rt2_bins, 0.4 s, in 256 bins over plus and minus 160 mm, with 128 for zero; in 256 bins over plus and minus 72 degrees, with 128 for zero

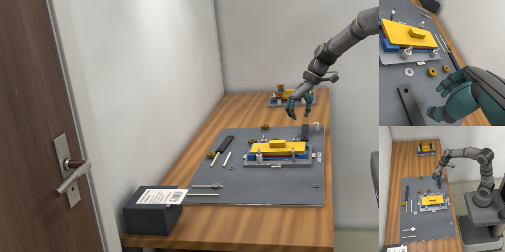R 387 -198 846, 0 0 -100, 90 43 0, 29, tips 12 19 105, 18 61 106, 4 60 105. Base. Camera 285 1287 1338, 30 -90 -31, -95 -27 -14

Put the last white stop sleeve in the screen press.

0 105 101 127 128 128 148 164 128 128 128 128 128 128 128 128 128 128 128 128
